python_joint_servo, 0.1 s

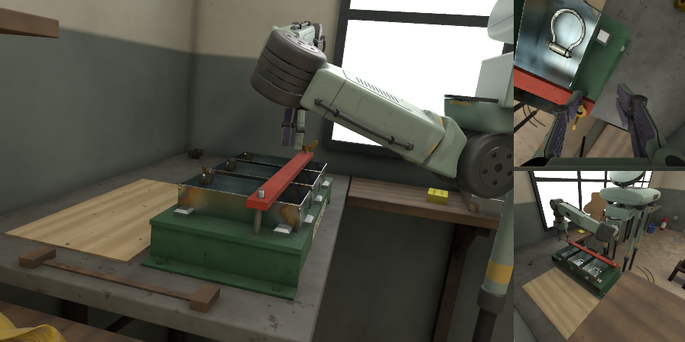R joints -28 108 70 111 -114 -101 64, 580 -217 143, 0 0 -100, 46 -89 0, 57. Torso joints 617. Base. Camera 405 762 289, 25 -94 -23, -96 -28 9
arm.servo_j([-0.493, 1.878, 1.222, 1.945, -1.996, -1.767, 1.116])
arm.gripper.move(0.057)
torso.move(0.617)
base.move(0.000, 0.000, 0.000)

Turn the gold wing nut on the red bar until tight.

arm.servo_j([-0.424, 1.911, 1.258, 1.897, -1.995, -1.739, 1.024])
arm.gripper.move(0.056)
